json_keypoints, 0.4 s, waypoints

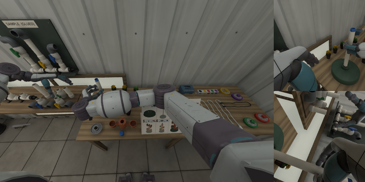R 619 271 260, 81 -48 -33, 51 86 0, 23, tips 22 36 153, 30 79 154, 6 80 154. L 613 540 282, -21 -37 -90, -87 50 0, 119, tips 22 14 152, 30 -130 154, 6 -130 154. Base. Camera 132 -3 786, 66 -2 -75, -4 -100 0
{"right": {"points": [521.1, 328.7, 299.3, 607.8, 252.6, 259.8, 629.6, 289.5, 259.8], "thumb": [21.6, 35.9, 152.8], "index": [30.5, 78.6, 153.8], "middle": [5.9, 79.7, 153.9]}, "left": {"points": [638.9, 583.8, 390.7, 553.1, 574.3, 282.2, 673.4, 504.8, 282.2], "thumb": [21.5, 13.7, 151.9], "index": [29.9, -129.7, 153.6], "middle": [5.8, -130.2, 154.5]}, "base": [0.0, 0.0, 0.000]}

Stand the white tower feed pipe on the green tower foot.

{"right": {"points": [523.4, 317.2, 324.2, 607.4, 245.2, 270.2, 631.6, 294.6, 270.0], "thumb": [20.9, 28.1, 153.0], "index": [30.5, 85.9, 153.9], "middle": [5.8, 87.2, 153.9]}, "left": {"points": [639.1, 583.8, 390.5, 553.2, 574.3, 282.0, 673.6, 504.7, 281.9]}, "base": [-0.1, -0.1, 0.000]}
